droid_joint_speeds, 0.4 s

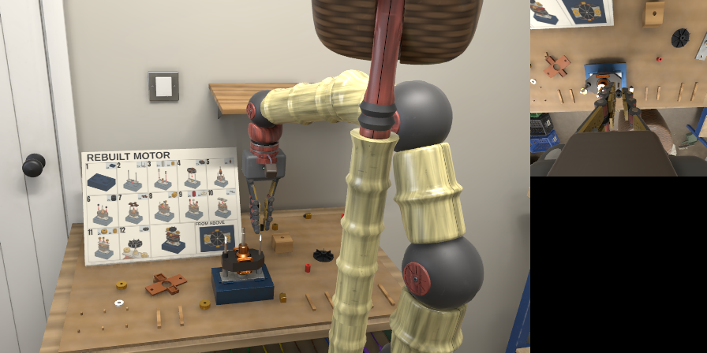R joints -7 -4 19 93 0 72 18, 520 58 196, 0 0 -100, -21 -98 0, 12. Torso joints 27. Base. Camera -439 520 766, 83 -40 -39, -42 -91 5

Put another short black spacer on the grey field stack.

[0.00, 0.00, 0.03, 0.04, 0.00, -0.06, 0.00, 0.95, 0.000, 0.000, 0.000, 0.000]
